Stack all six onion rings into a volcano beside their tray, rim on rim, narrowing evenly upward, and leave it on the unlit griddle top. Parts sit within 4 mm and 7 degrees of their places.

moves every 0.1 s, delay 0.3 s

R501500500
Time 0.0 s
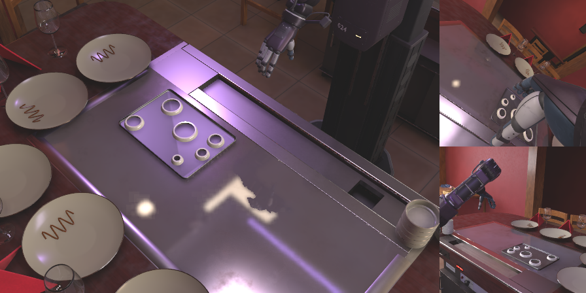C550 R537730515500600500427500432081t513490603i518589604m503590605r489590602l476588586e525670591

hold
Ri501500500r500491501l500498501
Rm501500500r500464495l502480506
Ri502500500m502500500r502446473l505455497
Rr502457456l506449473
Rl503468461
Rl502490471
Rl500500486
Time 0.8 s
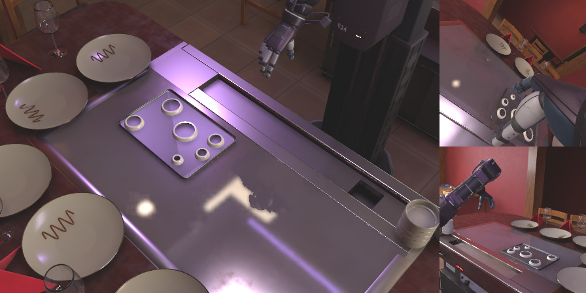C550 R537730515500600500427500432081t513490603i519589604m504590605r490553596l478565591e525670591

Rr500500496
Rr500500498l500500498 B500499504
Rr500500498l500500499 B500496514
Rr500500499 B500491529
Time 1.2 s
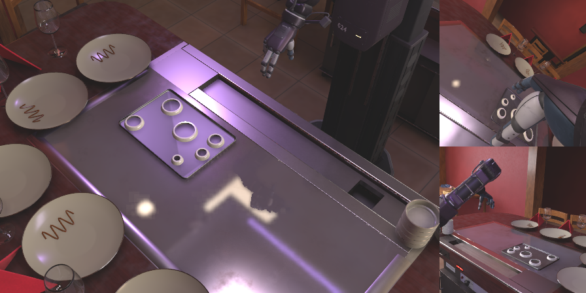C550 R537730515500600500427500432081t513489603i520589604m505590605r491533559l482533553e525670591

B500487544
B500483557
Rr500501499 B501480566
B501478572
